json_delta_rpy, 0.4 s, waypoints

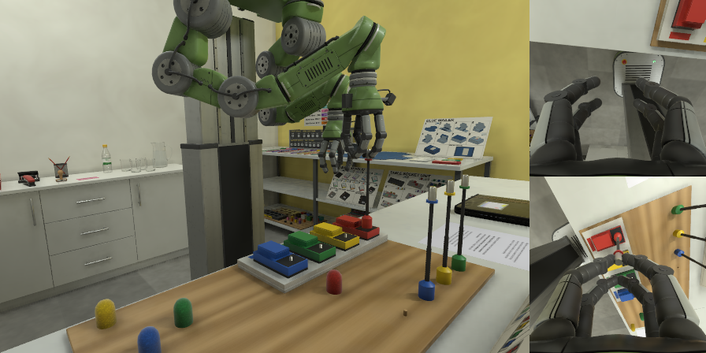R 392 2 986, 1 0 -100, 91 -41 1, 5, tips 18 -9 146, 18 12 146, -18 5 145, -18 -5 145. L 221 180 916, 0 0 -100, -4 -100 0, 49, tips 18 33 147, 18 -32 147, -18 -32 147, -18 32 147. Base. Camera 727 -676 1057, -68 71 -17, 72 69 -3

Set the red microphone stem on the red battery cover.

{"right": {"position": {"x": -1.8, "y": 1.1, "z": -1.3}, "rotation": {"roll": 0.0, "pitch": 0.0, "yaw": -7.5}, "grip": 0.00, "thumb": {"thumb_x": 0.6, "thumb_y": 18.9, "thumb_z": -10.0}, "index": {"index_x": -0.5, "index_y": -29.3, "index_z": -15.7}, "middle": {"middle_x": 0.0, "middle_y": -23.9, "middle_z": -14.9}, "ring": {"ring_x": 0.0, "ring_y": 25.0, "ring_z": -15.5}}, "left": {"position": {"x": 0.2, "y": -0.1, "z": -0.1}, "rotation": {"roll": 0.0, "pitch": 0.1, "yaw": 0.0}, "thumb": {"thumb_x": 0.0, "thumb_y": 0.4, "thumb_z": 0.5}, "index": {"index_x": 0.0, "index_y": 0.1, "index_z": 0.3}, "middle": {"middle_x": 0.0, "middle_y": 0.1, "middle_z": 0.3}, "ring": {"ring_x": 0.0, "ring_y": -0.1, "ring_z": 0.3}}, "base": {"forward": 0.1, "left": 0.1, "turn_left": 0.0}}
